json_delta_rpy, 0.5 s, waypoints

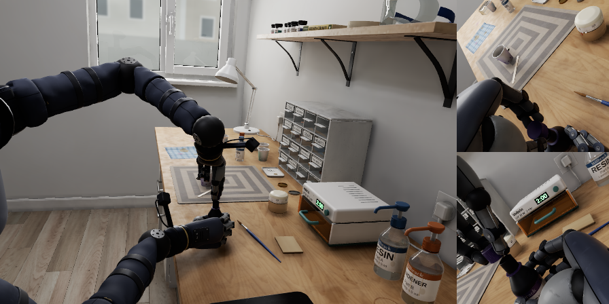R 566 254 52, 37 90 -22, 93 -34 15, 33, tips 15 21 125, 22 69 126, 4 69 125, -12 65 121, -28 64 110. L 565 263 120, 0 1 -100, -31 -95 -1, 16, tips 14 -31 124, 23 -62 125, 7 -62 124, -10 -43 56, -22 -41 51. Camera 370 -596 495, 24 93 -28, 97 -23 7

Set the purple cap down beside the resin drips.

{"right": {"position": {"x": 0.0, "y": 0.1, "z": -1.4}, "rotation": {"roll": -0.1, "pitch": 0.0, "yaw": 0.0}, "grip": 0.19, "thumb": {"thumb_x": -1.8, "thumb_y": 25.0, "thumb_z": -7.0}, "index": {"index_x": -1.1, "index_y": -14.9, "index_z": -4.0}, "middle": {"middle_x": 0.5, "middle_y": -6.0, "middle_z": -2.0}, "ring": {"ring_x": -0.5, "ring_y": -2.4, "ring_z": -0.1}}, "left": {"position": {"x": 4.3, "y": 30.0, "z": 10.8}, "rotation": {"roll": 0.0, "pitch": 0.1, "yaw": -18.2}, "grip": 0.01, "thumb": {"thumb_x": 2.0, "thumb_y": -11.8, "thumb_z": -2.9}, "index": {"index_x": -1.2, "index_y": 7.1, "index_z": -1.8}, "middle": {"middle_x": -0.5, "middle_y": 5.1, "middle_z": -1.7}, "ring": {"ring_x": -0.4, "ring_y": 0.4, "ring_z": -0.6}, "little": {"little_x": 0.6, "little_y": 0.4, "little_z": 0.3}}}
